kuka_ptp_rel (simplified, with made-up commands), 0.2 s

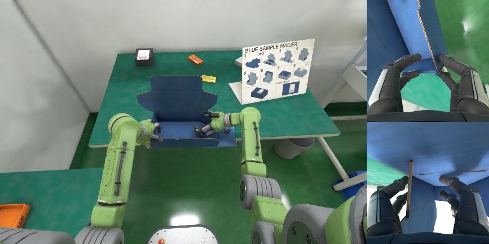R joints 12 2 40 50 84 -99 -146, 602 -107 31, 33 75 -57, -93 36 -7, 59, tips 19 -45 146, 18 31 145, -18 35 146, -18 -43 146. L joints -7 -38 77 71 38 -98 11, 519 108 79, 46 -20 -86, -77 39 -50, 34, tips 19 29 146, 18 -21 146, -18 -26 141, -18 23 146. Torso joints 678. Base. Camera 97 -3 717, 61 -3 -80, -5 -100 0

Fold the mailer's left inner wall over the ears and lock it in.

R: PTP_REL {A1 0.03, A2 -0.07, A3 0.05, A4 0.06, A5 0.04, A6 -0.05, A7 0.02}
R: GRIP(63.6)
R: SET_thumb({thumb_x 0.0, thumb_y -1.7, thumb_z -0.1})
R: SET_index({index_x 0.0, index_y 2.3, index_z -0.1})
R: SET_middle({middle_x 0.0, middle_y 1.4, middle_z -0.1})
R: SET_ring({ring_x 0.0, ring_y -1.7, ring_z -0.1})
L: PTP_REL {A1 -0.05, A2 -0.68, A3 -0.12, A4 0.56, A5 -0.18, A6 0.36, A7 -0.16}
L: GRIP(32.9)
